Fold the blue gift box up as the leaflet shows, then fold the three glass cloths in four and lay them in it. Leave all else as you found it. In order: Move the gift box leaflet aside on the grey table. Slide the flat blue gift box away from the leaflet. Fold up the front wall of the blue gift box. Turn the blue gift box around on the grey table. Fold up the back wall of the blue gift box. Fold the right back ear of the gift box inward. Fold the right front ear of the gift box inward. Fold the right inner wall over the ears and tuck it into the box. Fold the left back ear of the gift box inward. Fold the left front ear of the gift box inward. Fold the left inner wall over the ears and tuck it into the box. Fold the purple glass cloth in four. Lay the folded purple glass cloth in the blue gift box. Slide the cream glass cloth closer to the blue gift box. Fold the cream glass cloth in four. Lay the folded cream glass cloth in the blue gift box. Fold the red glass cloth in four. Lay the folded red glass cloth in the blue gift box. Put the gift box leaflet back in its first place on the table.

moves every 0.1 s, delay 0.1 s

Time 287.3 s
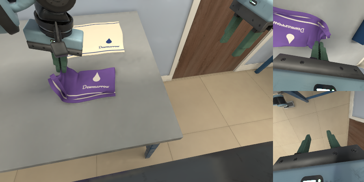C556 R564560326500600500484500599051e623528281 L440572318462592494409461485003e397514275 E490556

L517498502498500510500e534489511
L518499503498500510500e536490510
L517501503499501509500e533494509
L517503502499501508500e530499508
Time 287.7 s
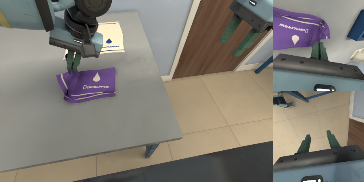C556 R564560326500600500484500599051e623528281 L447571319448585491416447486003e413509280 E490556

L517506502499500508500e531500507
L517507503498500508500e534498505
L517506503498500507500e532502505
L516507502499500506500e528506505
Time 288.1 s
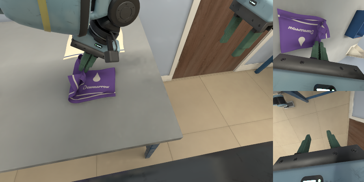C556 R564560326500600500484500599051e623528281 L455574320438578490423437487003e427508283 E490556

L512505501499500505500
L508503501499500504500
L504502501
hold
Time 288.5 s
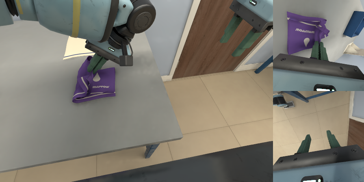C556 R564560326500600500484500599051e623528281 L460575321433573489428432488003e437511284 E490556

hold
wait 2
L503502500
L505504501
L508507502
